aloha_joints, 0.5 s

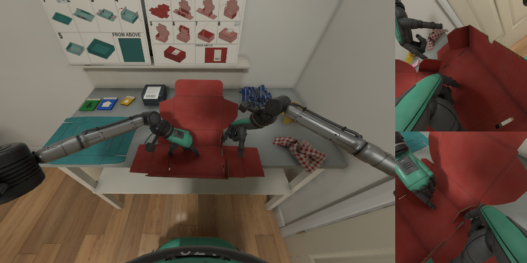R joints 49 49 -58 98 77 -67 27, 447 -130 886, -47 26 -84, 86 37 -36, 72, tips 15 -12 123, 14 105 124, 6 44 75, -10 40 66, -21 39 59. L joints 59 37 -79 83 96 -53 -60, 459 56 813, 1 0 -100, 3 100 0, 72, tips 15 13 122, 15 -105 124, 6 -44 75, -10 -41 66, -21 -39 59. Torso joints 308. Base. Head 0 45. Camera 105 -1 1361, 66 0 -75, 0 -100 0
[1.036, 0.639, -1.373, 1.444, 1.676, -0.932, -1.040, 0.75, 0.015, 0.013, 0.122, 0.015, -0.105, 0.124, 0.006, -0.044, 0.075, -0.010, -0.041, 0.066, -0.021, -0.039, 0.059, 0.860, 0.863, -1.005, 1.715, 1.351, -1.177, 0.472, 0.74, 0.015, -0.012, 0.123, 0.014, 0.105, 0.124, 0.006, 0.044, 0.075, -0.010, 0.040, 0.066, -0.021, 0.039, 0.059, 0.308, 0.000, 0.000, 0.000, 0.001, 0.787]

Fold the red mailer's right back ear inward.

[1.025, 0.623, -1.386, 1.413, 1.670, -0.934, -1.060, 0.60, 0.011, 0.007, 0.124, 0.018, -0.091, 0.127, 0.006, -0.043, 0.075, -0.010, -0.041, 0.066, -0.021, -0.038, 0.060, 0.955, 0.626, -1.083, 1.445, 1.312, -1.202, 0.458, 0.75, 0.016, -0.012, 0.123, 0.016, 0.105, 0.124, 0.006, 0.044, 0.075, -0.010, 0.040, 0.066, -0.021, 0.039, 0.059, 0.307, 0.000, 0.000, 0.000, 0.001, 0.787]
